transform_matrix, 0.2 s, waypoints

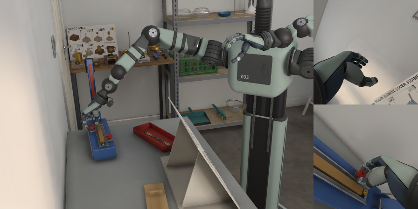R 510 -601 84, 0 1 -100, 64 -77 0, 19, tips 11 23 105, 20 55 105, 5 54 105, -8 36 47. L 433 3 452, 59 -50 -64, -49 41 -77, 49, tips 12 -8 104, 17 -70 105, 4 -70 105, -11 -71 102. Base. Camera 1567 433 755, -78 -50 -37, -53 85 -4
right matrix: 0.769 0.639 0.003 0.510 0.639 -0.769 0.007 -0.601 0.007 -0.003 -1.000 0.084; gripper: 0.019; thumb: 0.011 0.023 0.105; index: 0.020 0.055 0.105; middle: 0.005 0.054 0.105; ring: -0.008 0.036 0.047
left matrix: -0.640 -0.492 0.590 0.433 -0.768 0.405 -0.495 0.003 0.005 -0.770 -0.638 0.452; gripper: 0.049; thumb: 0.012 -0.008 0.104; index: 0.017 -0.070 0.105; middle: 0.004 -0.070 0.105; ring: -0.011 -0.071 0.102
base: 0.000 0.000 0.000

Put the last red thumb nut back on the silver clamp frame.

right matrix: 0.961 0.276 -0.005 0.510 0.276 -0.961 -0.003 -0.602 -0.005 0.002 -1.000 0.084; gripper: 0.004; thumb: 0.014 0.038 0.100; index: 0.019 0.046 0.103; middle: 0.005 0.048 0.103; ring: -0.008 0.036 0.046
left matrix: -0.640 -0.491 0.591 0.434 -0.768 0.406 -0.495 0.003 0.003 -0.771 -0.637 0.452; thumb: 0.013 -0.008 0.104
